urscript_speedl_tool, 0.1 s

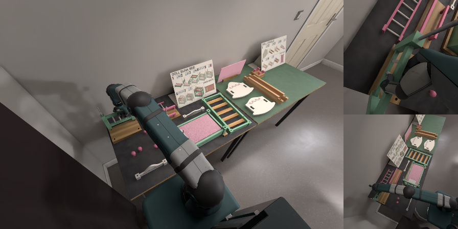R -360 750 610, -58 80 -16, 77 60 21, 0, tips 41 27 106, 19 33 103, 6 36 101. Base. Camera 895, 0 77 64, 100 0 0

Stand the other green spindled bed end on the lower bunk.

speedl(in_tool([0.000, -0.007, -0.005, 0.00, 0.00, 0.00]), a=5)
rq_move(255)
set_thumb([0.000, 0.000, 0.000])
set_index([0.000, 0.000, 0.000])
set_middle([0.000, 0.000, 0.000])
set_base([0.000, 0.000, 0.00])
